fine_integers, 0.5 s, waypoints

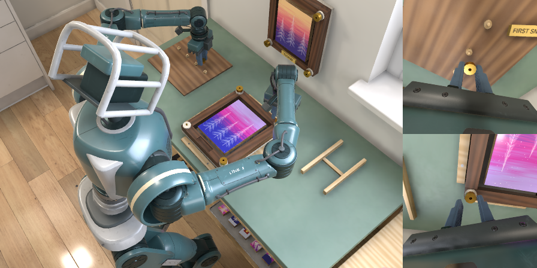R 547 -31 84, 0 1 -100, -50 86 1, 32. L 479 396 42, 0 -1 -100, 88 47 -1, 24. Base. Camera -62 -739 1261, 24 54 -81, 87 -49 -7
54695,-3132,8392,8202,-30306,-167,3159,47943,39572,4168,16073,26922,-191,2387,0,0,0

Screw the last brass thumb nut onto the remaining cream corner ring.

54617,-3112,8374,8068,-30327,-139,3159,43383,33780,7935,9237,30084,-193,1543,4,22,-3
